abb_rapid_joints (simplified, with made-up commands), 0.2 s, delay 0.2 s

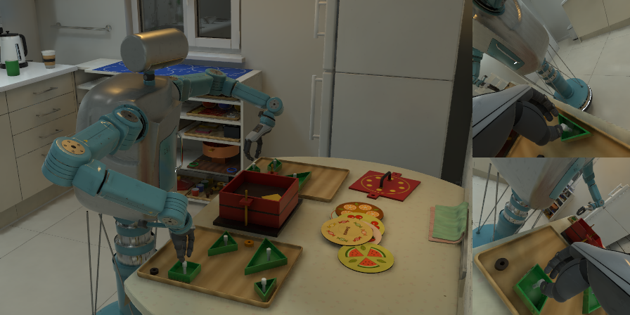R joints 68 100 -88 119 123 -53 -89, 291 -375 828, 0 0 -100, 7 100 0, 15, tips 16 34 123, 23 64 125, 6 64 124. L joints 90 74 -98 87 121 -90 -121, 378 415 840, 0 0 -100, 63 77 0, 17, tips 16 -32 123, 24 -63 125, 6 -64 124. Torso joints 247. Base. Camera 661 -1654 1614, -16 92 -35, 99 17 -1
T_ROB_R: MoveAbsJ [68.4,100.4,-88.0,119.2,123.0,-52.7,-89.0], v10, fine, tool0;
T_ROB_R: g_MoveTo 15.5;
T_ROB_R: Set_thumb [15.9,33.6,123.0];
T_ROB_R: Set_index [23.2,64.1,124.6];
T_ROB_R: Set_middle [6.4,64.2,123.9];
T_ROB_L: MoveAbsJ [90.0,74.0,-97.9,87.4,120.8,-89.8,-120.7], v10, fine, tool0;
T_ROB_L: g_MoveTo 16.9;
T_ROB_L: Set_thumb [15.9,-32.0,123.2];
T_ROB_L: Set_index [23.6,-63.4,124.8];
T_ROB_L: Set_middle [6.5,-64.3,124.3];
Set_torso [247.2];
Set_base [0.0,0.0,0.0];

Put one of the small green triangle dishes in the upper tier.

T_ROB_R: MoveAbsJ [67.0,98.6,-89.8,117.6,122.8,-50.2,-90.8], v60, fine, tool0;
T_ROB_R: g_MoveTo 19.3;
T_ROB_R: Set_thumb [15.5,28.5,123.9];
T_ROB_R: Set_index [23.7,65.2,125.2];
T_ROB_R: Set_middle [6.5,65.2,124.8];
T_ROB_L: g_MoveTo 10.1;
T_ROB_L: Set_thumb [15.7,-39.3,121.8];
T_ROB_L: Set_index [23.5,-59.0,124.2];
T_ROB_L: Set_middle [6.5,-60.6,123.9];
Set_base [0.0,-0.1,0.0];
